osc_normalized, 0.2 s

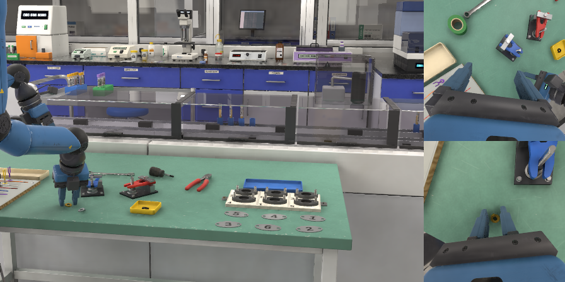R 365 -29 18, 12 42 -90, 93 -36 -4, 28. L 404 121 169, 37 -14 -92, -12 -99 10, 94. Camera -504 -1473 572, 70 68 -22, 70 -71 1

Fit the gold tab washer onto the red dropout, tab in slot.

[-0.002, 0.003, 0.005, -0.001, -0.004, 0.000, 0.77, 0.000, 0.000, 0.000, 0.000, 0.000, 0.000, -1.00]
